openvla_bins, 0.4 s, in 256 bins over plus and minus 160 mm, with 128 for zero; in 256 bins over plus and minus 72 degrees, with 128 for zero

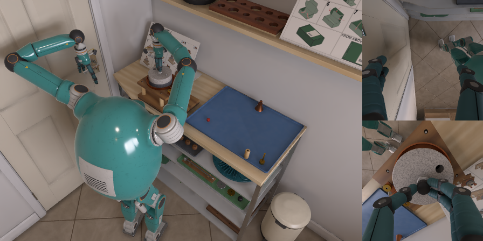R -124 -306 1630, 0 68 73, -18 -72 67, 17, tips 0 -18 145, 12 17 146, -12 17 146. L -509 -249 1556, 1 69 72, 70 52 -50, 126, tips 0 75 145, 12 -74 147, -12 -74 147. Base. Camera 1198, 0 -69 -73

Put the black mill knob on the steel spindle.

128 131 131 128 128 128 5 128 128 128 128 128 128 128 128 128 128 128 128 128 128 128 255 128 128 128 128 128 128 128 128 128 128 128 128
